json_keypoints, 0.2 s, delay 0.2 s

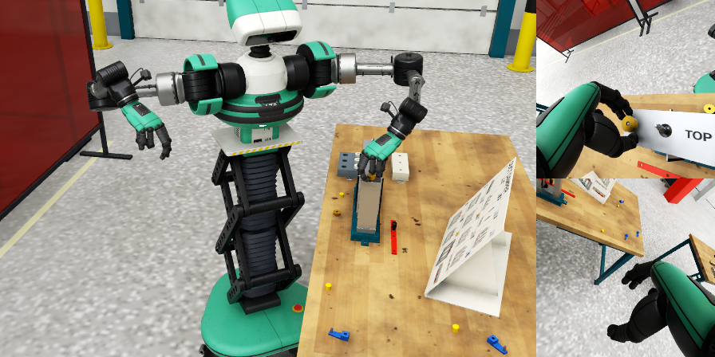R 311 -428 351, -2 -1 -100, 82 57 -2, 68, tips 15 5 124, 24 88 125, 6 88 125, -9 40 66, -21 39 59. L 456 181 222, -2 0 -100, -6 100 0, 28, tips 14 -25 124, 23 -68 125, 7 -69 125, -10 -40 66, -21 -39 59. Base. Camera 1678 -653 1012, -81 33 -49, 38 93 0
{"right": {"points": [312.9, -427.1, 470.7, 274.5, -453.4, 351.7, 346.7, -403.0, 349.8], "thumb": [15.1, 5.4, 124.4], "index": [24.1, 88.3, 125.4], "middle": [6.1, 88.5, 125.2], "ring": [-9.5, 39.9, 66.1], "little": [-21.1, 38.6, 59.4]}, "left": {"points": [458.1, 181.1, 342.0, 454.5, 204.9, 222.0, 457.4, 156.5, 222.1], "thumb": [14.4, -25.1, 124.3], "index": [23.2, -68.4, 125.0], "middle": [6.6, -68.8, 124.9], "ring": [-10.0, -40.3, 66.1], "little": [-21.5, -39.0, 59.2]}, "base": [0.0, 0.0, 0.000]}

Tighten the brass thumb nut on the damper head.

{"right": {"points": [313.2, -427.6, 470.7, 274.9, -453.8, 351.7, 346.8, -403.6, 349.8], "thumb": [15.0, 5.6, 124.4], "middle": [6.2, 88.3, 125.1], "ring": [-9.5, 39.8, 66.1], "little": [-20.5, 38.7, 58.9]}, "left": {"points": [455.7, 181.9, 343.6, 437.2, 197.0, 223.5, 473.3, 164.4, 223.7], "thumb": [14.5, -25.2, 124.3], "middle": [6.6, -68.8, 124.8], "ring": [-10.0, -40.4, 66.2], "little": [-21.3, -38.7, 59.3]}}
